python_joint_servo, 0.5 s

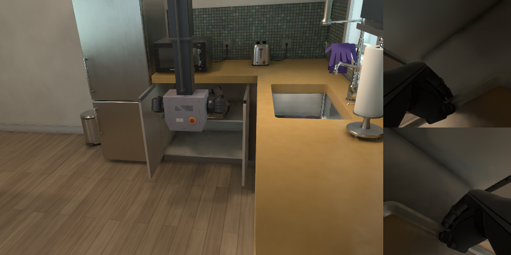R joints 67 -14 28 -29 -104 105, 674 -190 528, 1 21 -98, -13 -97 -21, 1, tips 16 39 124, 21 55 125, 5 55 125, -12 61 122, -31 59 109. L joints 68 -14 26 -29 -103 105, 675 187 527, 0 -21 -98, 11 -97 21, 0, tips 15 -40 124, 21 -56 125, 5 -56 126, -12 -62 122, -31 -60 109. Torso joints 77. Base. Camera -1890 -465 1528, 89 21 -41, 20 -98 -6
right.servo_j([1.170, -0.242, 0.486, -0.506, -1.816, 1.836])
right.gripper.move(0.001)
right.move_thumb(0.016, 0.039, 0.124)
right.move_index(0.021, 0.055, 0.125)
right.move_middle(0.005, 0.055, 0.125)
right.move_ring(-0.012, 0.061, 0.122)
right.move_little(-0.031, 0.059, 0.109)
left.servo_j([1.183, -0.245, 0.459, -0.502, -1.803, 1.832])
left.gripper.move(0.000)
left.move_thumb(0.015, -0.040, 0.124)
left.move_index(0.021, -0.056, 0.125)
left.move_middle(0.005, -0.056, 0.126)
left.move_ring(-0.012, -0.062, 0.122)
left.move_little(-0.031, -0.060, 0.109)
torso.move(0.077)
base.move(0.000, 0.000, 0.000)

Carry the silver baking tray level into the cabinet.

right.servo_j([1.170, -0.244, 0.488, -0.511, -1.826, 1.839])
right.gripper.move(0.000)
right.move_thumb(0.021, 0.062, 0.113)
right.move_index(0.020, 0.038, 0.117)
right.move_middle(0.005, 0.046, 0.120)
right.move_ring(-0.011, 0.053, 0.118)
right.move_little(-0.032, 0.059, 0.109)
left.servo_j([1.182, -0.247, 0.462, -0.509, -1.813, 1.834])
left.move_thumb(0.021, -0.064, 0.113)
left.move_index(0.020, -0.039, 0.118)
left.move_middle(0.005, -0.044, 0.119)
left.move_ring(-0.011, -0.055, 0.119)
left.move_little(-0.033, -0.058, 0.109)
base.move(0.094, -0.002, -0.007)
